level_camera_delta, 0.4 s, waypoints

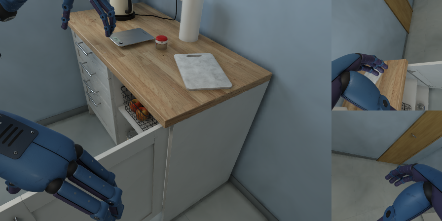R -122 294 155, 0 100 2, 98 1 -17, 116, tips 15 -27 139, 23 111 142, 6 111 142, -11 111 137. L -221 276 672, 0 100 0, -98 0 17, 116, tips 15 27 139, 23 -111 142, 6 -111 142, -11 -111 137. Camera 940, 4 66 75, 100 -5 0

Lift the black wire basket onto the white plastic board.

R470539598543508512500 L500500500500500500500
